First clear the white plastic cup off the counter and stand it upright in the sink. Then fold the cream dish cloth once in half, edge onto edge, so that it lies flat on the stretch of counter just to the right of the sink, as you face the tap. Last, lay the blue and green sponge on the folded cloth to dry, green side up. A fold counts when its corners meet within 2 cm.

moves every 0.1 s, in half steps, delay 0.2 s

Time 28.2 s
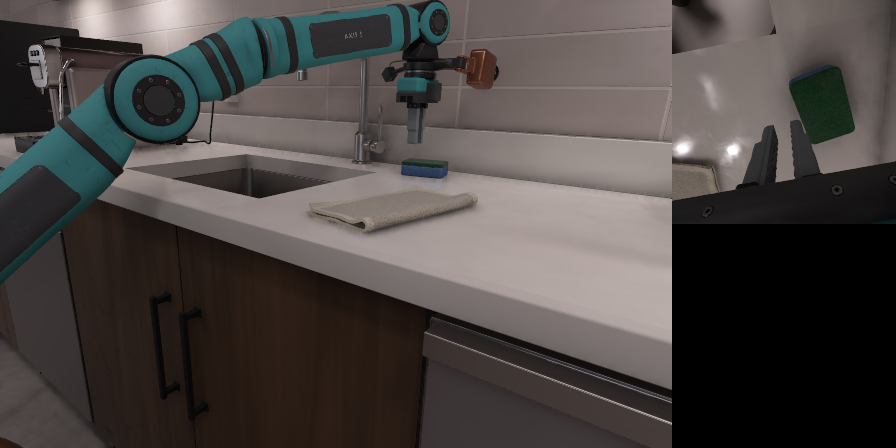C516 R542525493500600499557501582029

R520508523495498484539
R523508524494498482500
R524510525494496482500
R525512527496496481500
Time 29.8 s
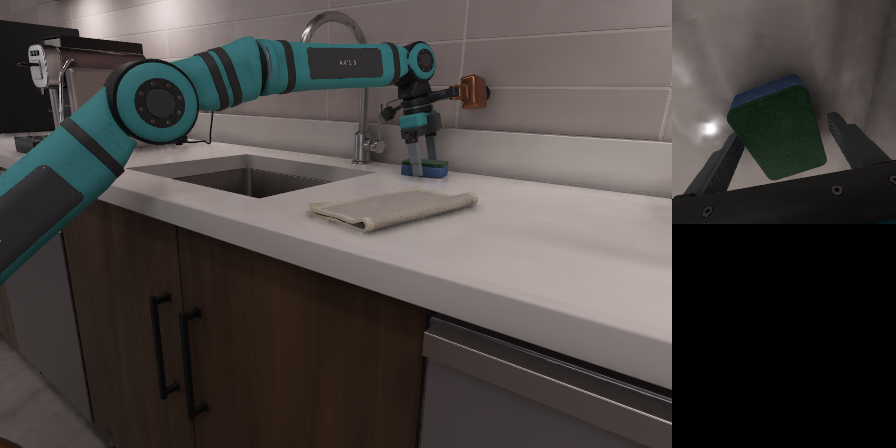C516 R552541503521598494553493584090

hold
R497496499
R497482499
R496456498
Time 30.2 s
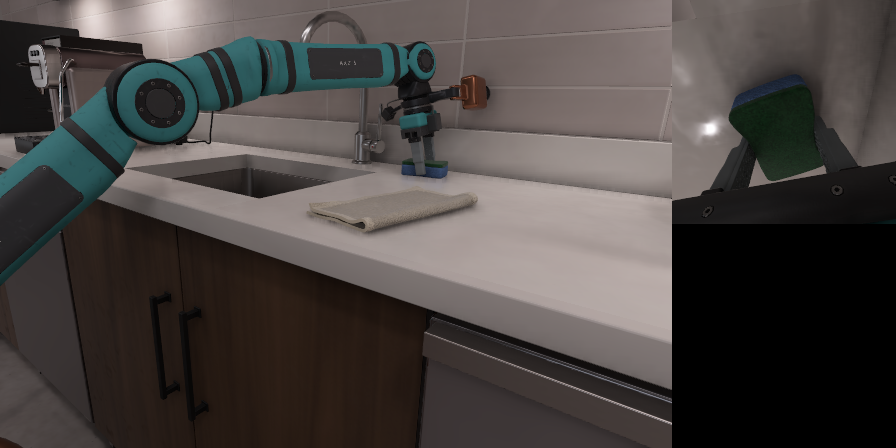C516 R552542503521598494553493584056

R491432484499492498500
R484418461499482498500
R472426433499470498500
R466450411500460500500
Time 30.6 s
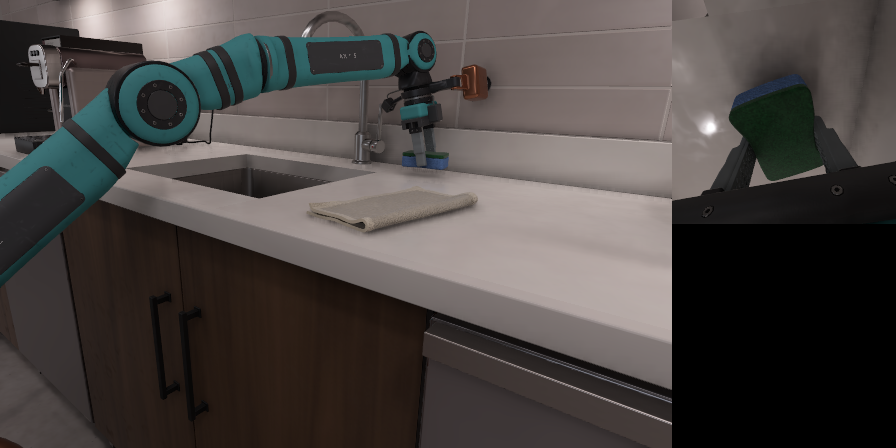C516 R551531499522597495548494587056

R462476399498454501500
R461490398498452501500
R460496396497450499500
R460496396500450500500
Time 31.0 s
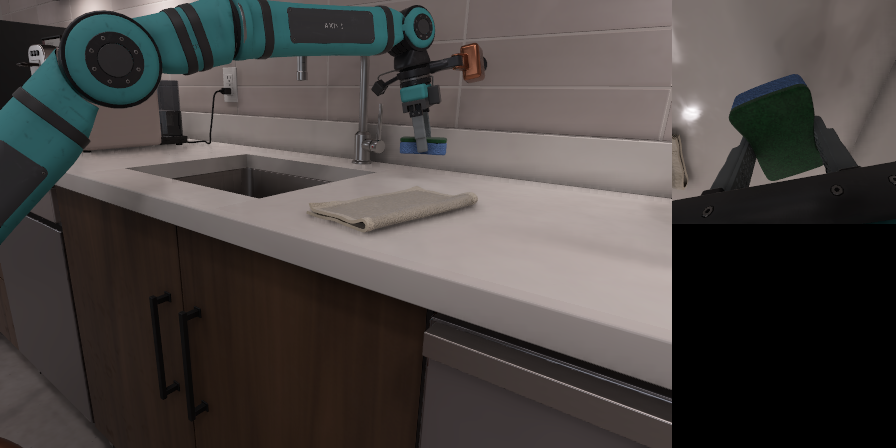C516 R546527485522598499527494596056

R459494394500450500500
R459494394500452500500
R459496394499452498500
R457496395497452499500
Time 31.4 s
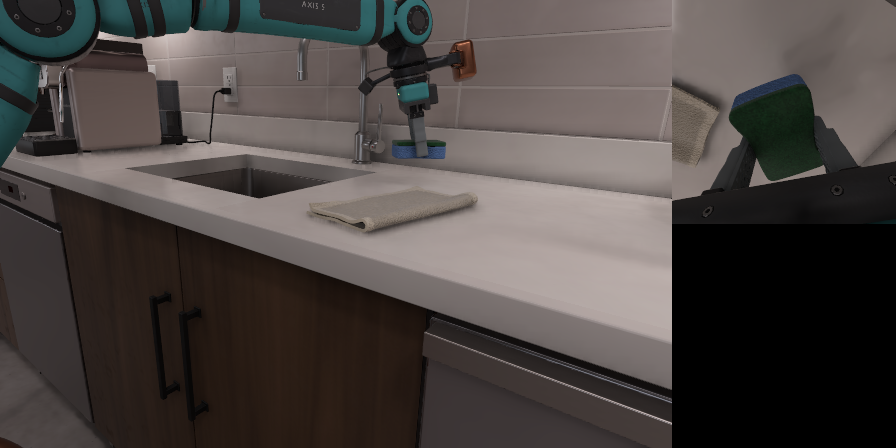C516 R540527467521598506497495600056

R459496394498452501500
R460494396498452501500
R460494396500452500500
R459494394500450500500
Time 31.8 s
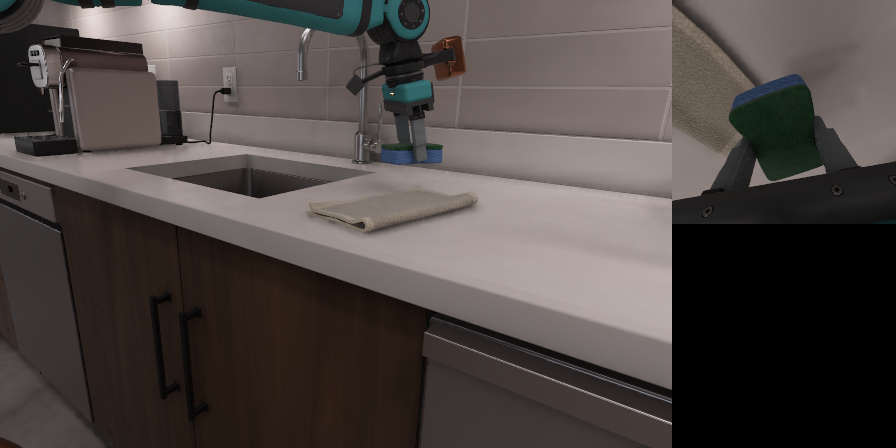C516 R533527449519598511469496595056

R457500395498450501500
R458508397497452499500
R465526412497460499500
R473550434498470501500
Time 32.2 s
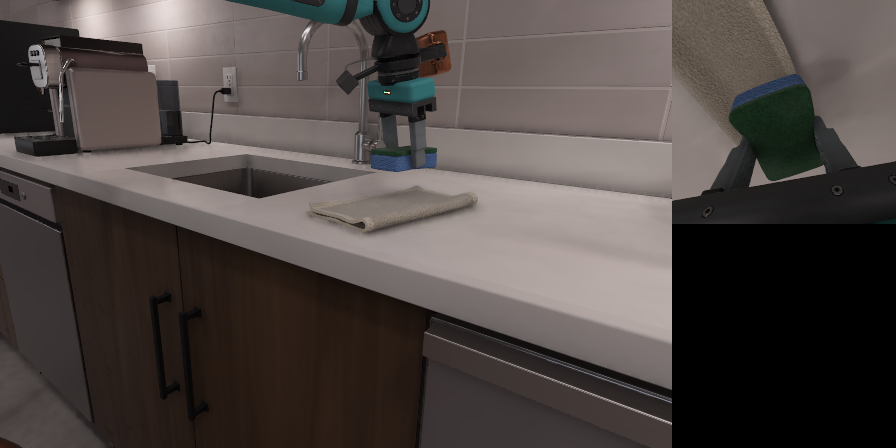C516 R527527431516598515443496582056

R483560459498482501500
R491556480
R495536491500496500500
R496516498
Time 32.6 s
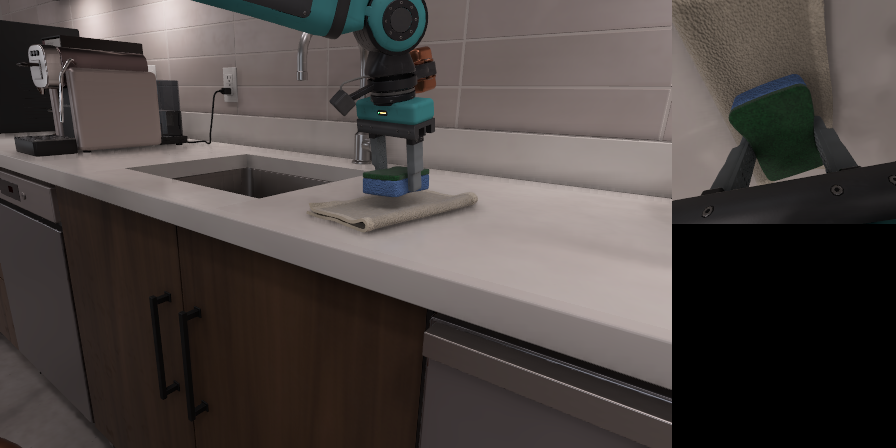C516 R524537422513598516432497573056

R497504499
hold
hold
R498498501500500500531
hold
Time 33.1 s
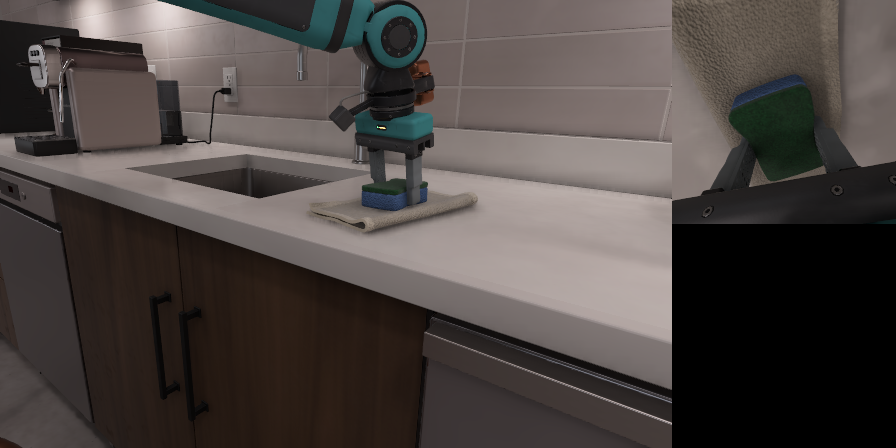C516 R523539422513598517432497573056

hold
R497496499
hold
hold
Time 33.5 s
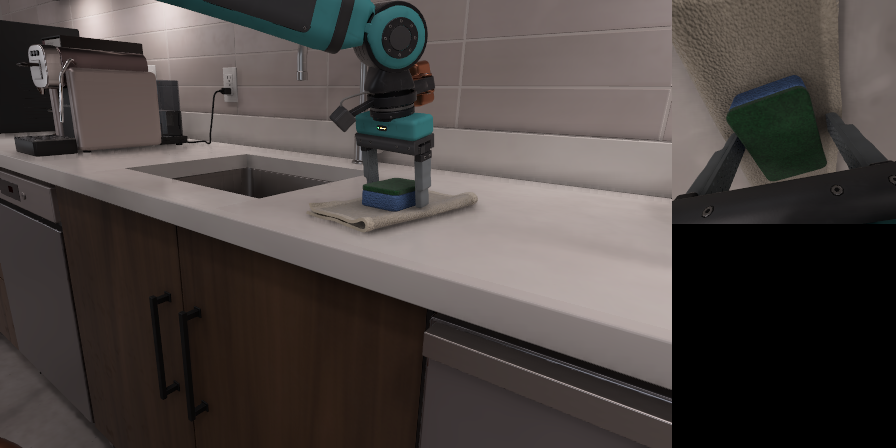C516 R524539422513598517432497573087

R497482499
R497456499
R495422503
R489390509
R480374521
R465372535
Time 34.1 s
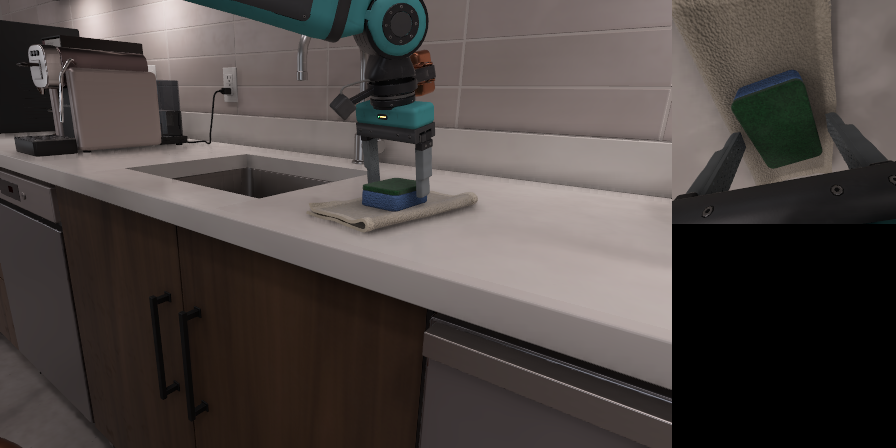C516 R523531422513598517432497573087

R459390540
R462414538
R474446527
R486472515
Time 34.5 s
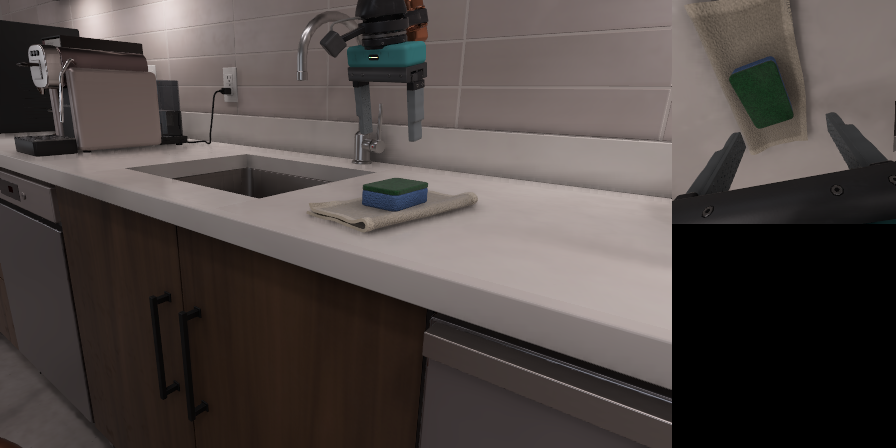C516 R518511428513598517432497573087

hold
R496494500
hold
hold
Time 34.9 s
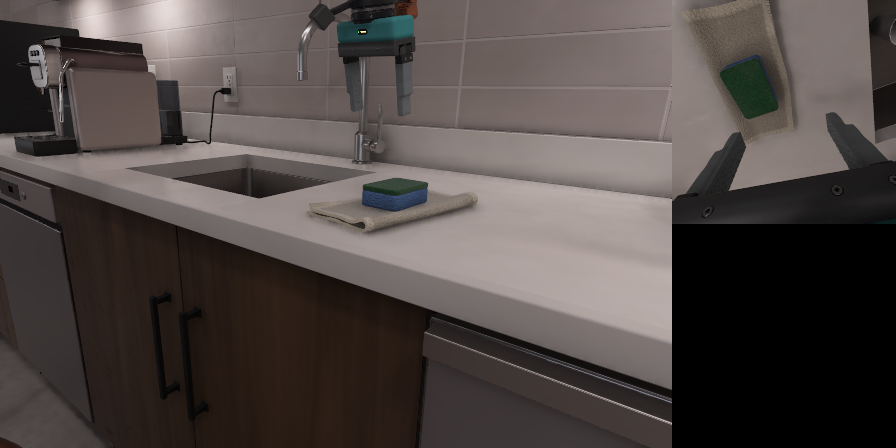C516 R516507430513598517432497573087

hold
hold
hold
hold
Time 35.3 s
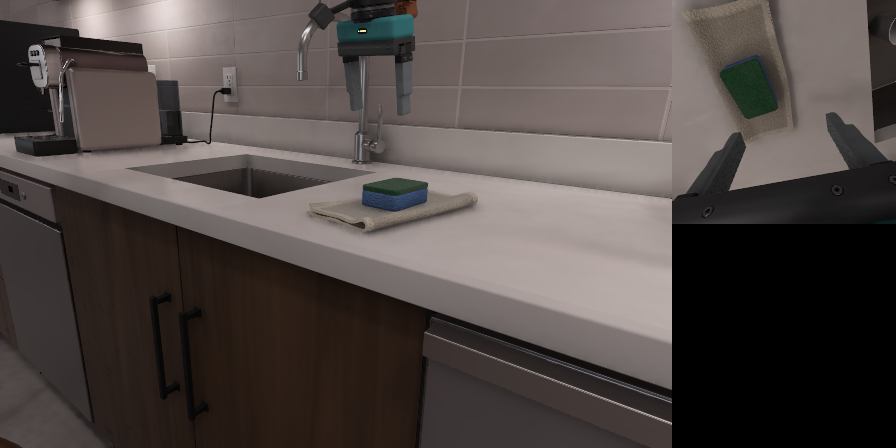C516 R516507430513598517432497573087

hold
hold
hold
hold
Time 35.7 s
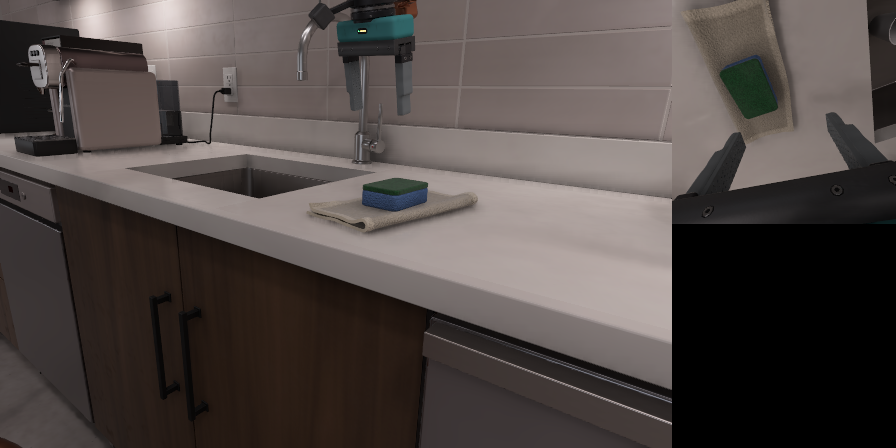C516 R516507430513598517432497573087

done
